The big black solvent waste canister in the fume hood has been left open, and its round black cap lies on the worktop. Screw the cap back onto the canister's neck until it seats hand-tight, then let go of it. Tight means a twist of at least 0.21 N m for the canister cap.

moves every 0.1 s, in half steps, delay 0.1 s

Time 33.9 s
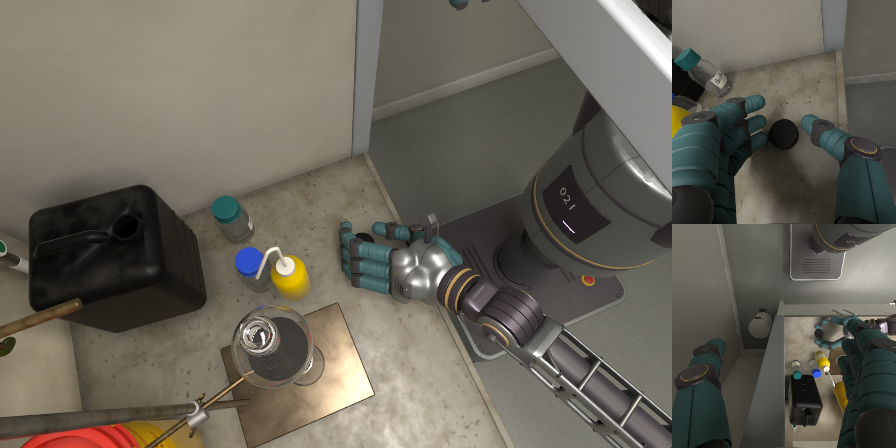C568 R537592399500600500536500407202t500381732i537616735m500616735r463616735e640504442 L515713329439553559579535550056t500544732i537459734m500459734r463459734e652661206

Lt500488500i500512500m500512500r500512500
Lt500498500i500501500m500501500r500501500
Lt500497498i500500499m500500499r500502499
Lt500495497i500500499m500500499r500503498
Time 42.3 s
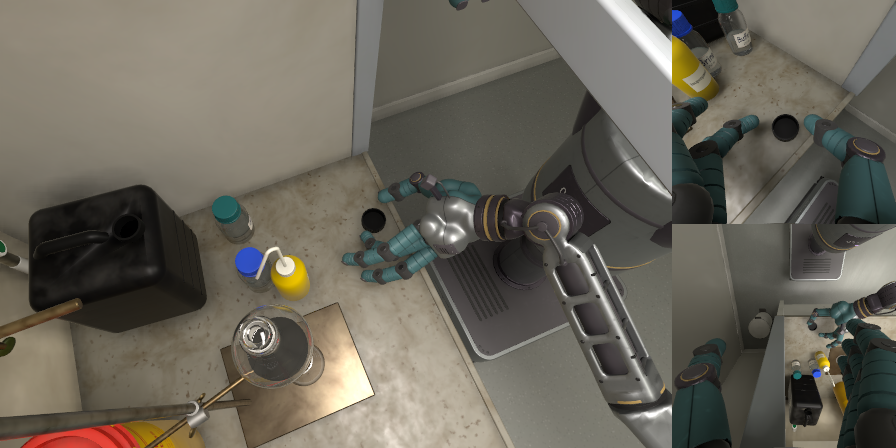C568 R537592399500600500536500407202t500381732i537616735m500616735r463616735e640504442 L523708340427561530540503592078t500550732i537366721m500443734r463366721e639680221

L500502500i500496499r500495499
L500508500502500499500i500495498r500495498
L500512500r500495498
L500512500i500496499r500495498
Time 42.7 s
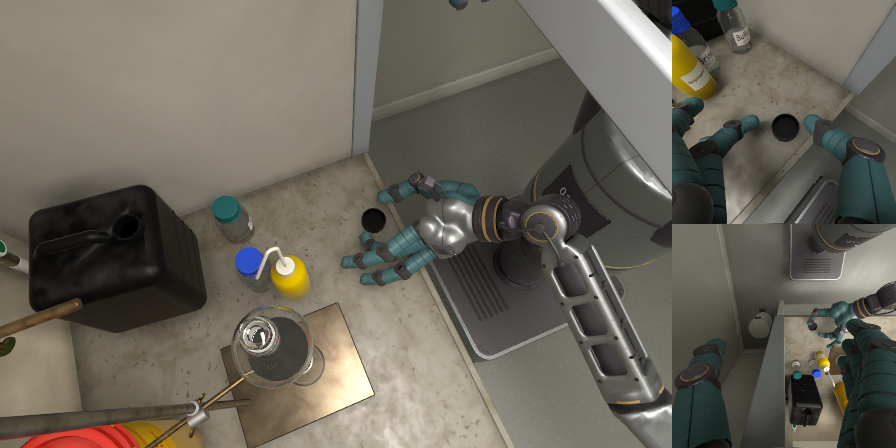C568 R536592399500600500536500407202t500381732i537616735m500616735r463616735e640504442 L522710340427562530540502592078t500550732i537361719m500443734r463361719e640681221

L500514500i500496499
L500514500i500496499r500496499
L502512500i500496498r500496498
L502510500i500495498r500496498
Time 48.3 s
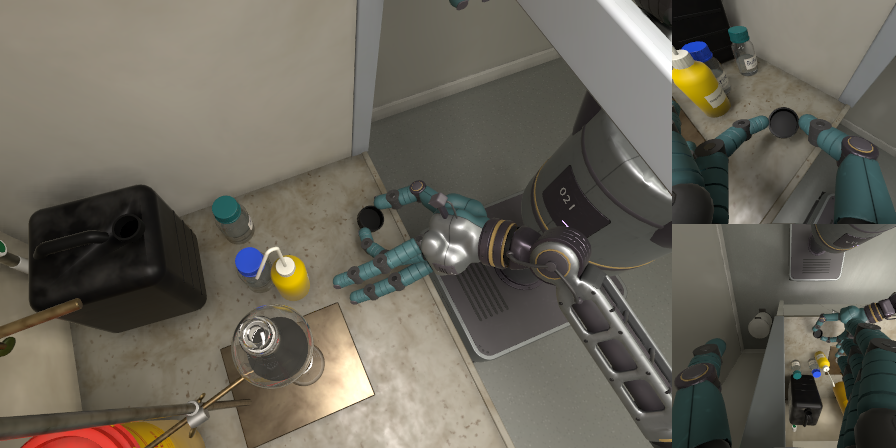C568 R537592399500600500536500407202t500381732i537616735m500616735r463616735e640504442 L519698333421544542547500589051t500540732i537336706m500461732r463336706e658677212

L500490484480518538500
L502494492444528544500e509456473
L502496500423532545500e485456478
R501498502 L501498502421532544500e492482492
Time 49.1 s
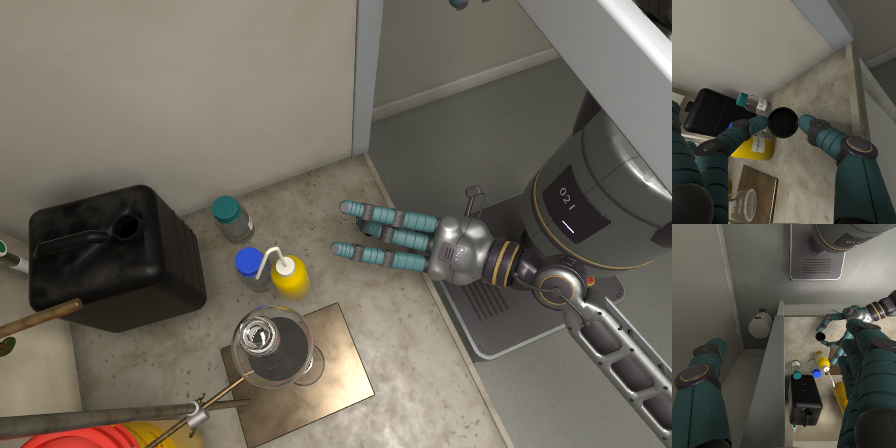C568 R537592399500600500536500407202t500381732i537616735m500616735r463616735e640504442 L519697331418534545547586521051t500540732i537336706m500460732r463336706e664673209

L502498500421532542500e498502501
L502498500421530542500e498504500
L502496500421530544500e498504501
L502496500421532544500e501504502
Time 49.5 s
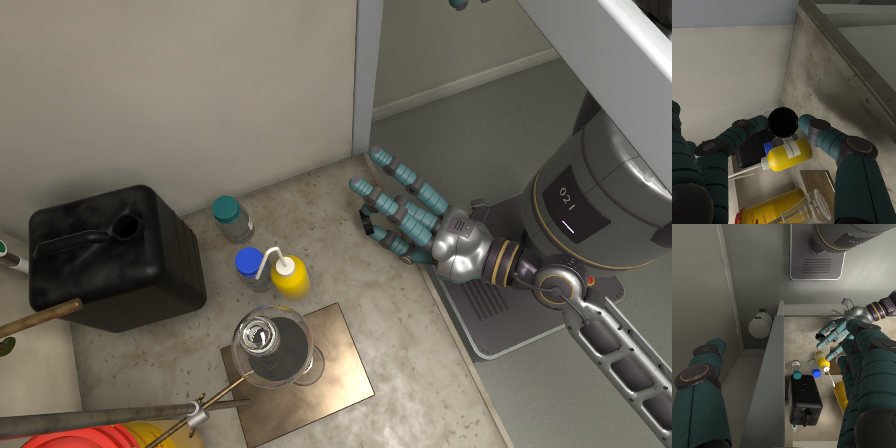C568 R536592398500600500536500407202t500381732i537616735m500616735r463616735e640504442 L519697331417534545515590459051t500540732i537336706m500460732r463336706e663673208

L502496500421532542500e500504502
L502496499421532542500e500504502
L502496500421532544500e501506502
L500498500423532543500e503508503
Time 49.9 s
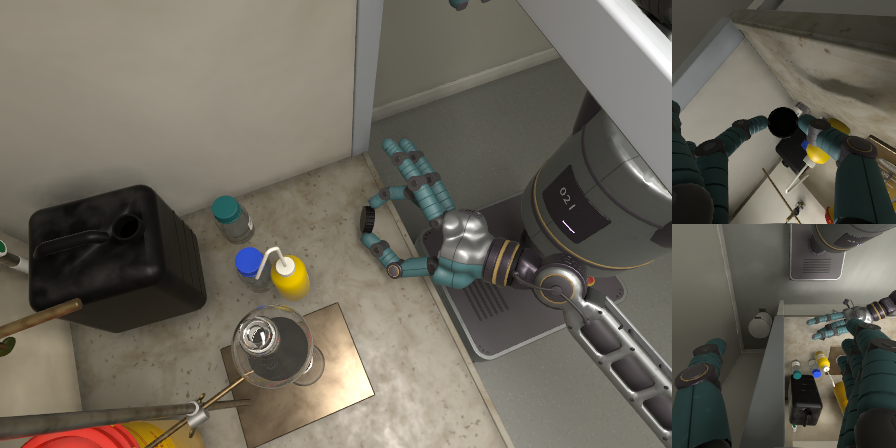C568 R536592398500600500536500407202t500381732i537616735m500616735r463616735e640504442 L519697331418535545476551417051t500540732i537336706m500460732r463336706e663672208

L500512502440524534500e507526512
L498528501457516524500e516544520
L497542503468512519500e524560529
L495548503468514519500e525560533
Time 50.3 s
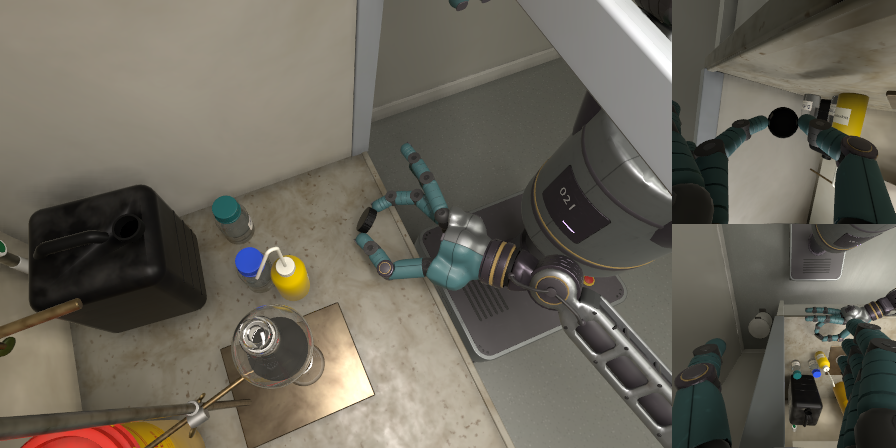C568 R536592398500600500536500407202t500381732i537616735m500616735r463616735e640504442 L518702331417534545456511411051t500540732i537336706m500460732r463336706e665679211

L496548501479510511500e523554531
L496538499
L500528502
L502520500
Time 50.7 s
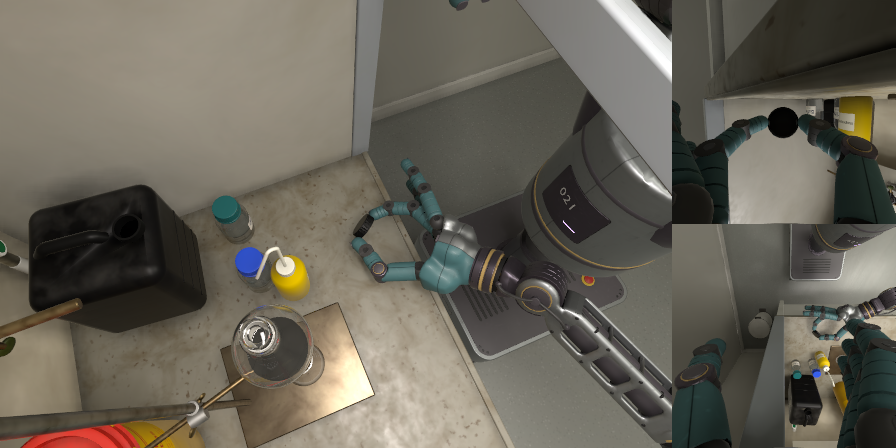C568 R537592398500600500536500407202t500381732i537616735m500616735r463616735e640504442 L517711331418534545452500412051t500540732i537336706m500460732r463336706e669687216

L502508500
hold
L502496500500500500500
L502496500
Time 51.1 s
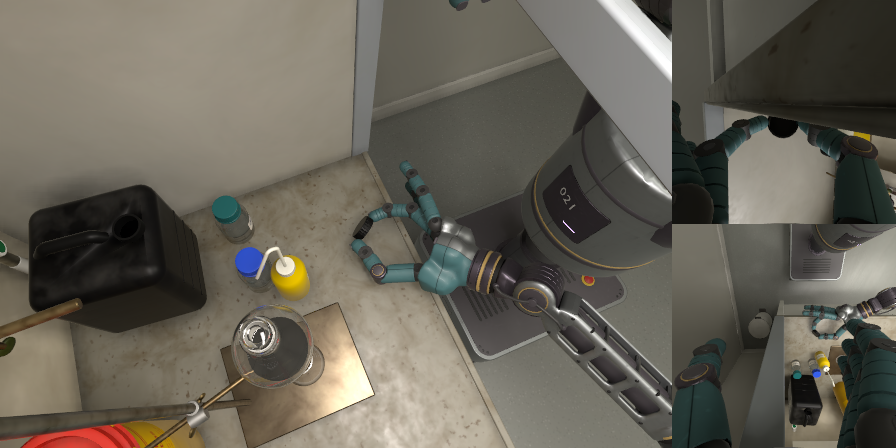C568 R536592398500600500536500407202t500381732i537616735m500616735r463616735e640504442 L517713331418534545452500412051t500540732i537336706m500460732r463336706e670688217

hold
L504500499e509512506
L509506496e516514508
L514508493e521510505
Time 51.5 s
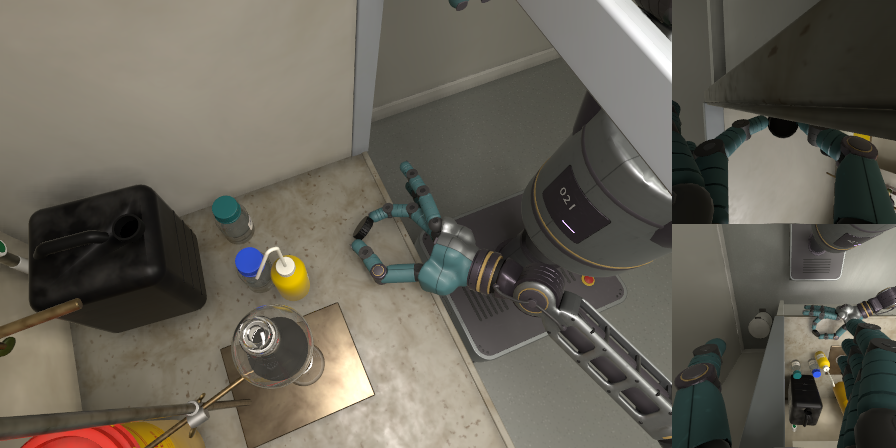C568 R536592399500600500536500407202t500381732i537616735m500616735r463616735e640504442 L518714331418535545452500412051t500540732i537336706m500460732r463336706e671689218

L517506492e521502499
L517504492e519500499
L516504494e517498498
L516502494e517498498
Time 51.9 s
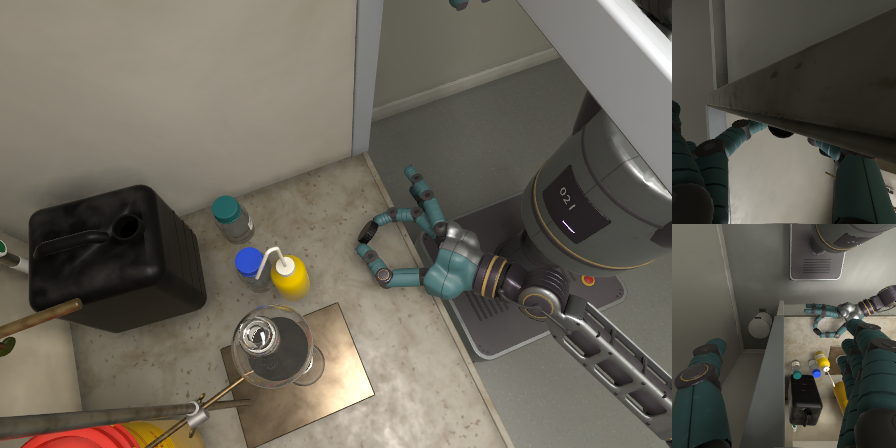C568 R537592398500600500536500407202t500381732i537616735m500616735r463616735e640504442 L521715329418534545452500412051t500540732i537336706m500460732r463336706e676690218

L516504494e517498498
L514502493e516502500
L512502495e517508504
L507500496e511506505
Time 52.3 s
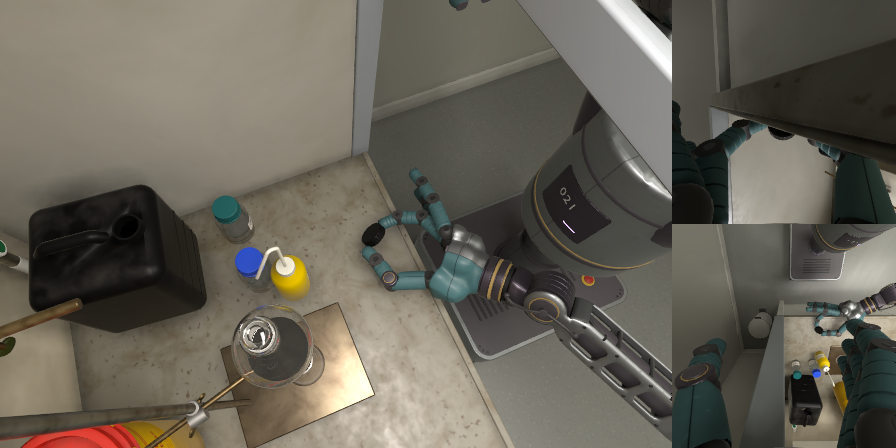C568 R537592398500600500536500407202t500381732i537616735m500616735r463616735e640504442 L523716328418534545452500412051t500539732i537336706m500460732r463336706e680690218

Le504502501
hold
L502498500
hold
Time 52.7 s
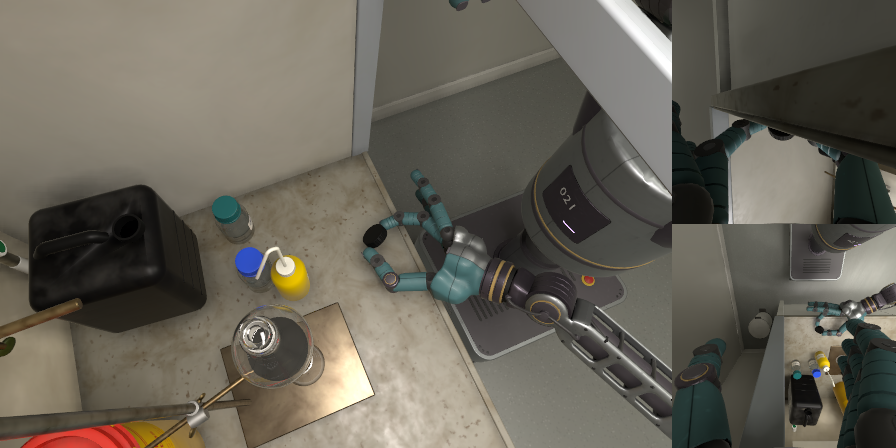C568 R536592398500600500536500407202t500381732i537616735m500616735r463616735e640504442 L524716328418534545452500412051t500539732i537336706m500460732r463336706e681691218

hold
hold
L501498502
hold
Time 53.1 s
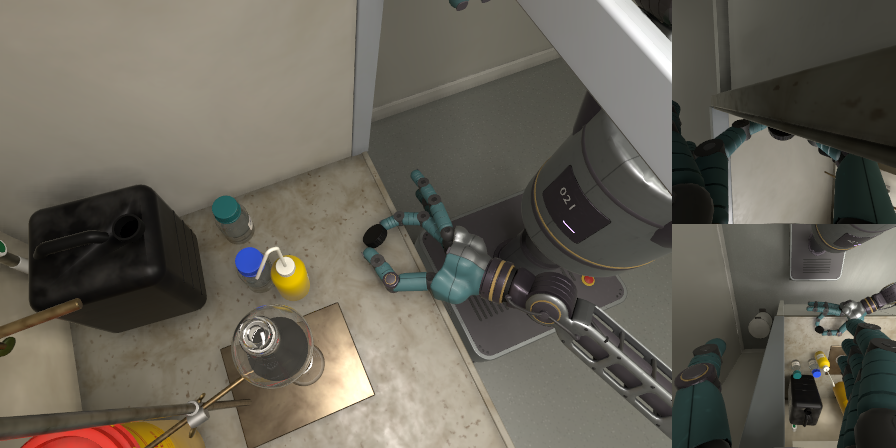C568 R537592398500600500536500407202t500381732i537616735m500616735r463616735e640504442 L524716328418534545452500412051t500539732i537336706m500460732r463336706e681691218

hold
hold
Lt500509500m500494501
hold
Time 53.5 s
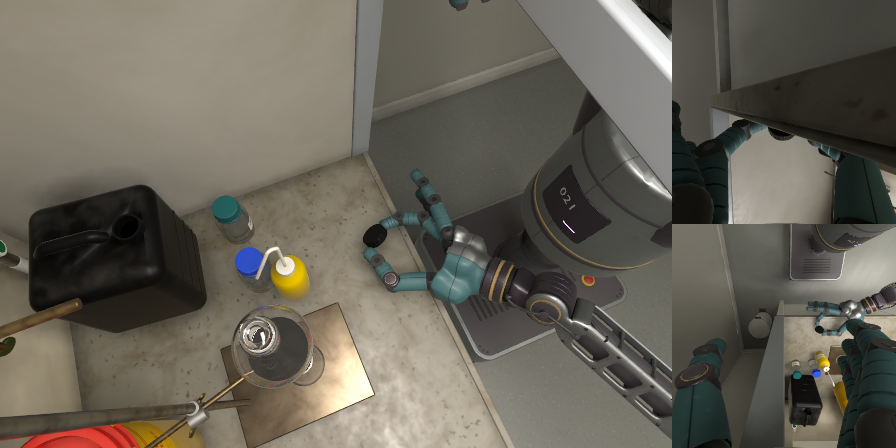C568 R537592398500600500536500407202t500381732i537616735m500616735r463616735e640504442 L524716328418534545452500412052t500540732i537336706m500460732r463336706e681691218

Lt500509500m500493501
Lt500509500m500493501
Lt500509500m500492501
Lt500509500m500492501
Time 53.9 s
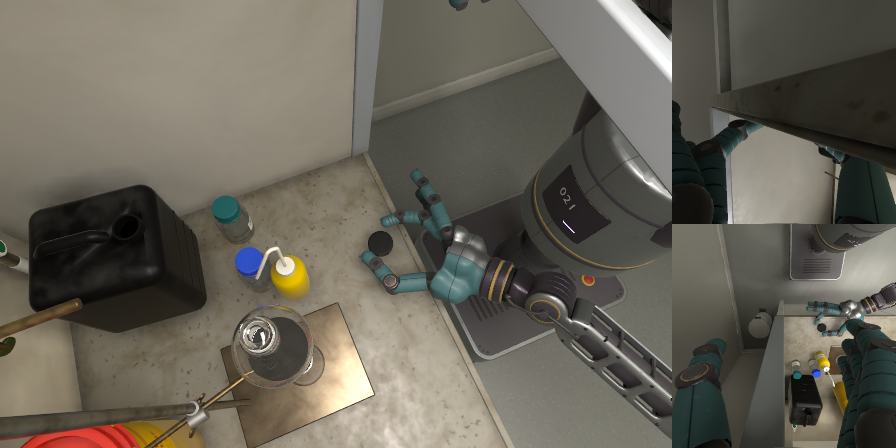C568 R537592398500600500536500407202t500381732i537616735m500616735r463616735e640504442 L524717328418534545452500412072t500552732i537336706m500451733r463336706e681691218

Lt500506500m500492501
Lt500503500m500492501
hold
hold
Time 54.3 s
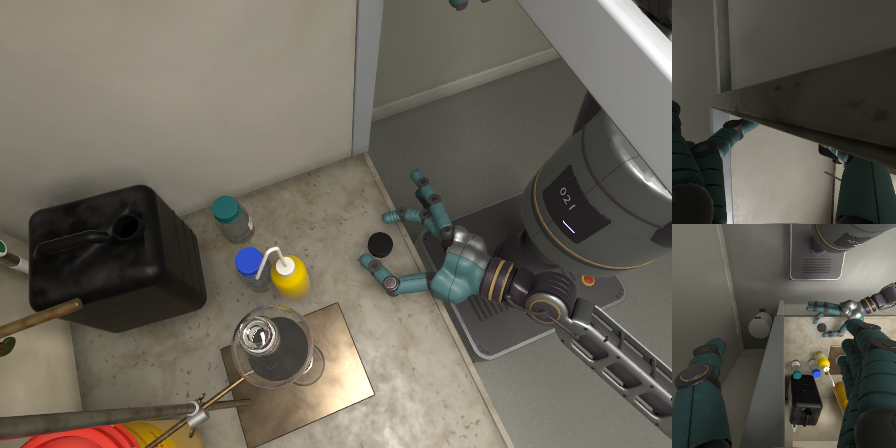C568 R537592398500600500536500407202t500381732i537616735m500616735r463616735e640504442 L524717328418534545452500412087t500557732i537336706m500442734r463336706e681691218

hold
L502482500t500495500i500552528m500506500r500553528
L502464500i500558528m500512500r500558528
L502444499505496497500t500495500i500550522m500512500r500550522
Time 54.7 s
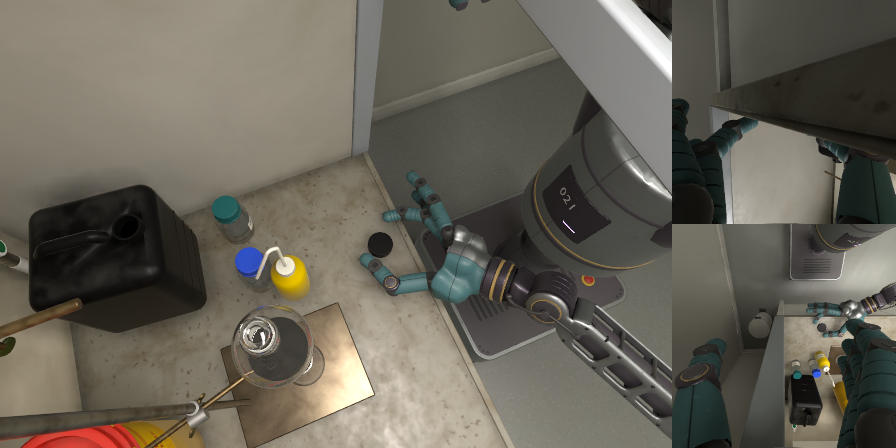C568 R537592398500600500536500407202t500381732i537616735m500616735r463616735e640504442 L523714328418534545452500412080t500554732i537375729m500445735r463375729e680690218

L502430499514494493500t500495500i500523506m500510500r500524506
L501422496522490487500t500494500i500514501r500515501
L502426499533488484500i500512500r500513500
L502452500557478471500i500511500r500512500
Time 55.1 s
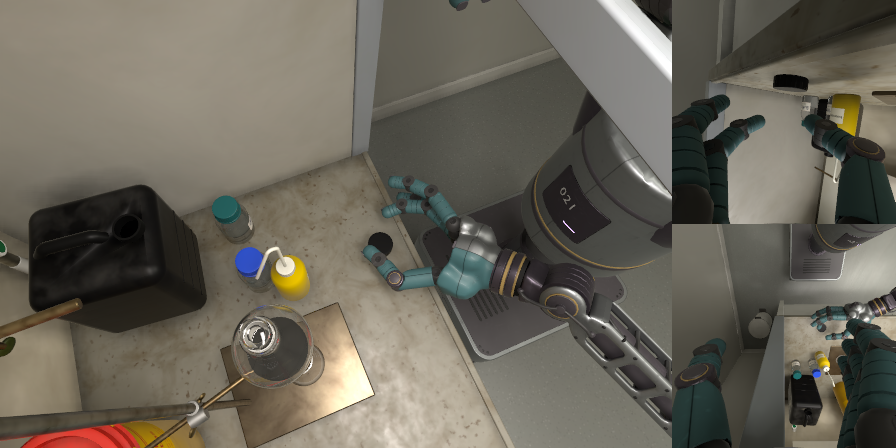C568 R536592398500600500536500407202t500381732i537616735m500616735r463616735e640504442 L524699327418535545459518411065t500548732i537402735m500455735r463403735e677688216

L500480500579466458500t500499500i500511500r500512500
L500494500586462454500i500512500r500513500
L500496502583464455500i500511500r500512500e524590586
L501498502583466457500i500511500r500512500e514546549
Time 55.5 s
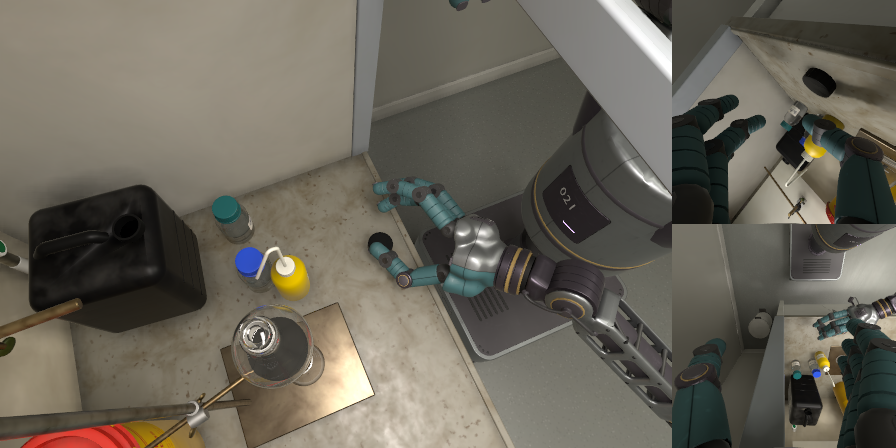C568 R537592399500600500536500407202t500381732i537616735m500616735r463616735e640504442 L524697327418535545494574432064t500547732i537416735m500455735r463418734e682707233

L502498500581466456500i500512500r500513500e506514516
L502498499579466456500i500512500r500512500e502500500
L502498500579466456500i500512500r500512500e499496496
L502498500581466456500i500512500r500512500e500496494
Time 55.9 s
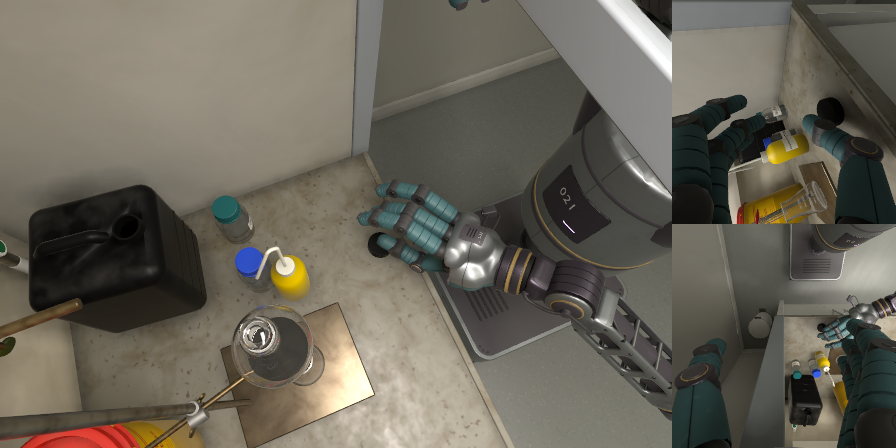C568 R536592398500600500536500407202t500381732i537616735m500616735r463616735e640504442 L524697327417535545533594488064t500547732i537430735m500455735r463432734e683709236

L501496502581468458500i500512500r500512500e500496494
L502496500579468458500i500512500r500512500e498494493
L510498500559474463500i500512500r500512500e492492492
L518500501533480469500i500512500r500512500e483486485
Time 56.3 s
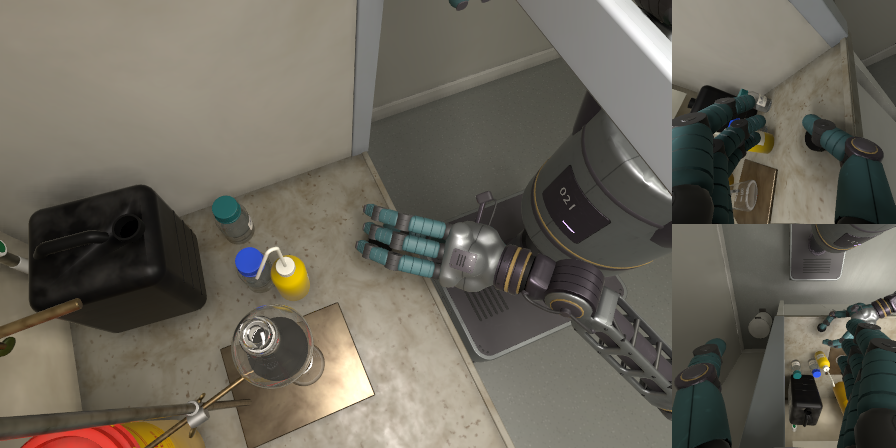C568 R536592398500600500536500407202t500381732i537616735m500616735r463616735e640504442 L524697327418535544554571545064t500547732i537444735m500455735r463447734e683709235

L524500502517486473500i500512500r500505500e473478477
L522498501515486473500i500505500r500505500e464470470
L523500500513486472500i500501500r500500501e459466465
L521498499513486472500i500502500r500503500e456460462
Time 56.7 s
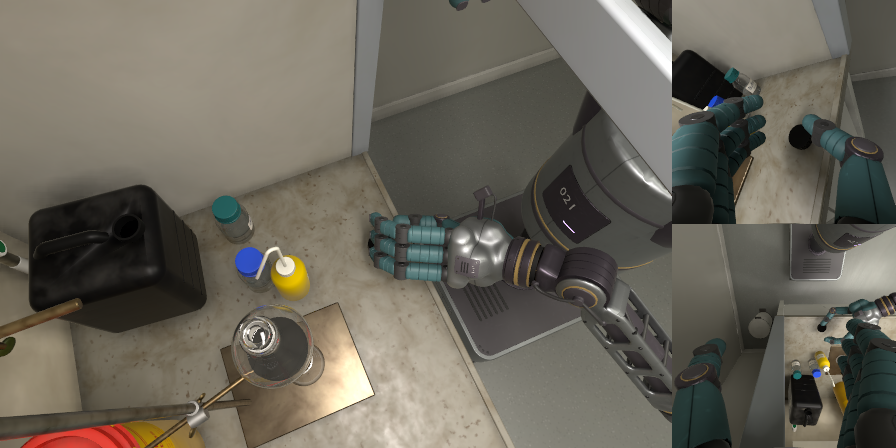C568 R536592399500600500536500407202t500381732i537616735m500616735r463616735e640504442 L529698327421546540561552560064t500548732i537453735m500455735r463454735e677704230

L523500500513488472500i500503500e456454460
L521500499515488475500e457450458
L516500502509492482500e469464469
Le483482485
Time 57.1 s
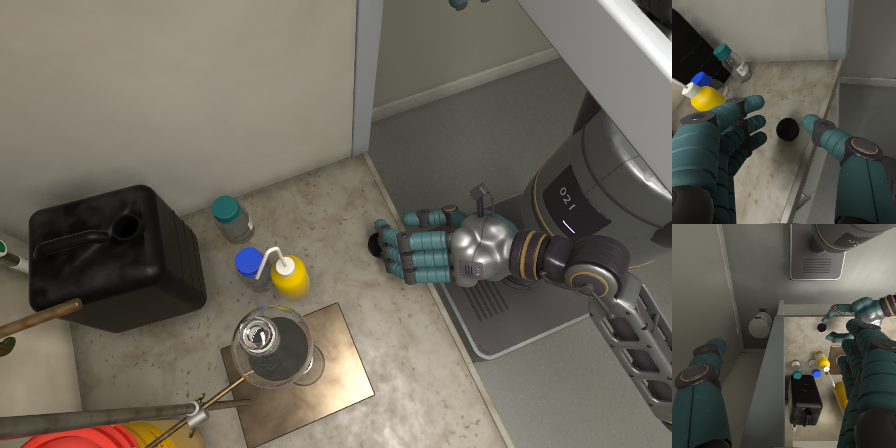C568 R537592398500600500536500407202t500381732i537616735m500616735r463616735e640504442 L533699327426555539563535570064t500547732i537456735m500455735r463455735e670696223

hold
hold
L484514504e484474482
L467530508e468450465
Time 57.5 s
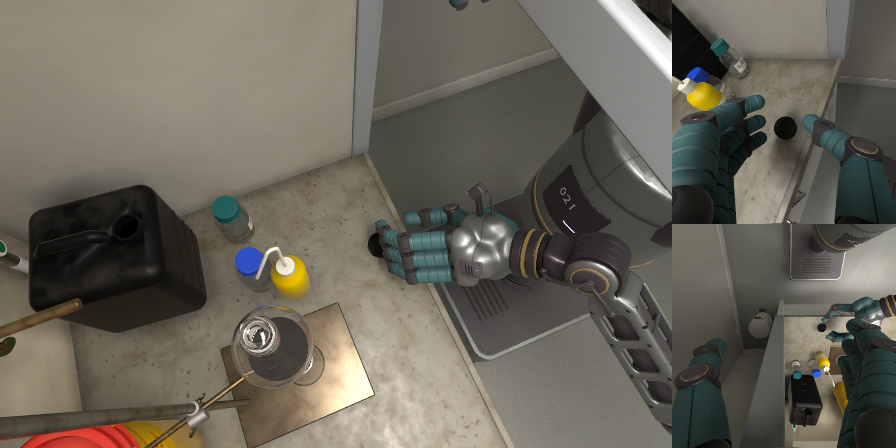C568 R537592399500600500536500407202t500381732i537616735m500616735r463616735e640504442 L532700328427556538563535569064t500547732i537456735m500455735r463455735e668694222

L458544510e461438459
L465548510e467446467
L482544508e488472483
L497534503e505498497
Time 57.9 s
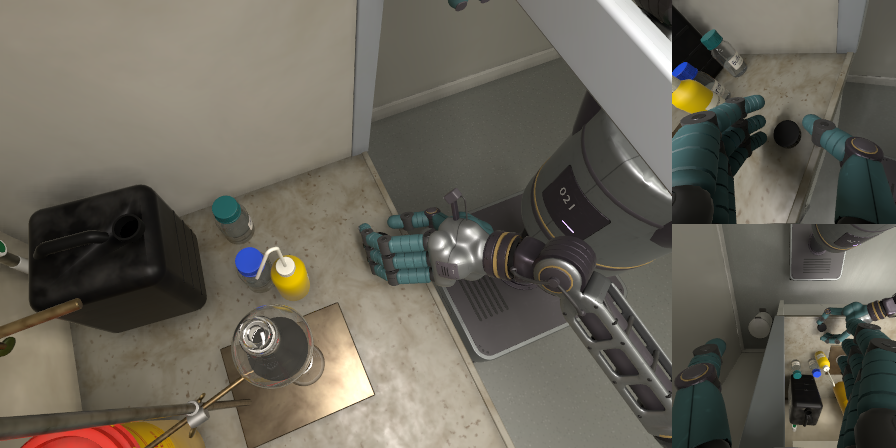C568 R536592398500600500536500407202t500381732i537616735m500616735r463616735e640504442 L524710329427556538563535569064t500547732i537456735m500455735r463455735e661684216

L504518499502500500500e510506500
Le504502499
hold
hold
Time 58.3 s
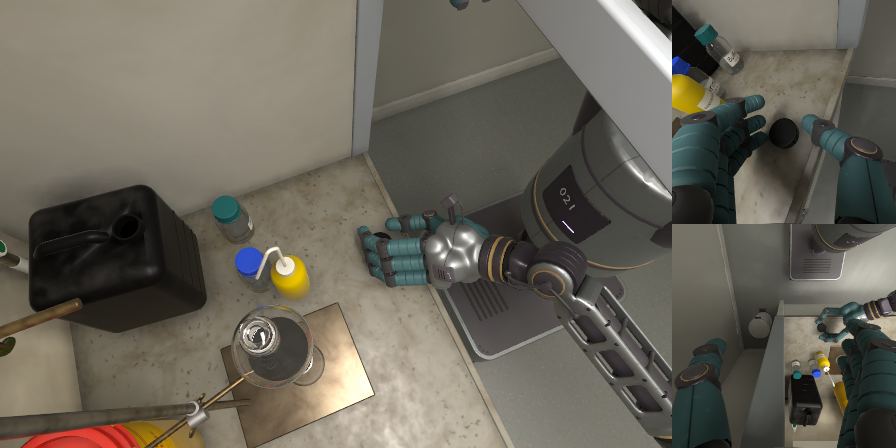C568 R537592399500600500536500407202t500381732i537616735m500616735r463616735e640504442 L525712329427556539563534570062t500546732i537456735m500455735r463455735e663685216

R502498500 L500500498t500495500i500506500m500506500r500506500
Lt500489500i500512500m500511500r500511500
L500502498t500488500i500512500m500512500r500512500
L500502500t500498500i500501500m500501500r500501500
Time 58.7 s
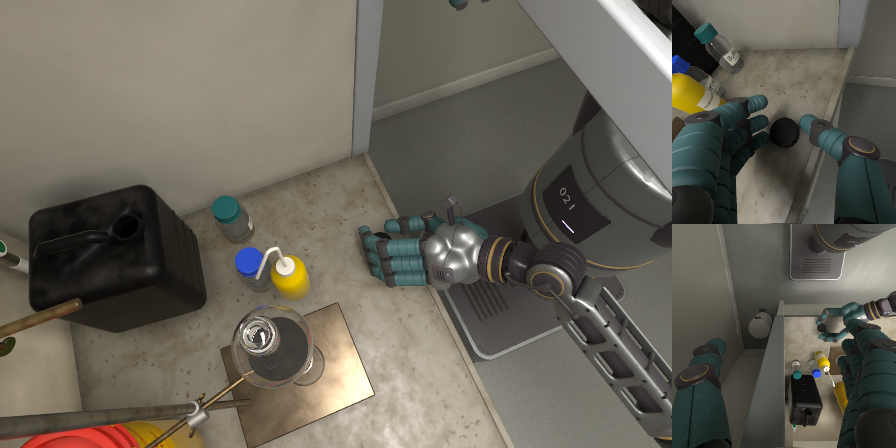C568 R536592399500600500536500407202t500381732i537616735m500616735r463616735e640504442 L524713329427556539563534570045t500538732i537465735m500464735r463464735e663685216

Lt500498499i500501499m500501499r500501499
L502502500t500496498i500501499m500501499r500503499
Lt500493498i500505499m500504499r500505499
Lt500494499
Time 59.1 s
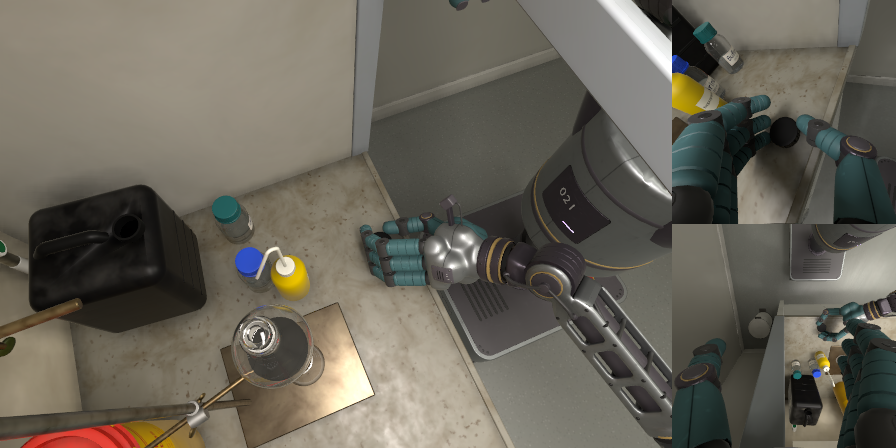C568 R537592399500600500536500407202t500381732i537616735m500616735r463616735e640504442 L524713329427556539563535569041t500536731i537467734m500466734r463463734e663685216

Lt500496499r500505499
Lm500502500r500506499
L500502500t500497499r500507499
Li500501500
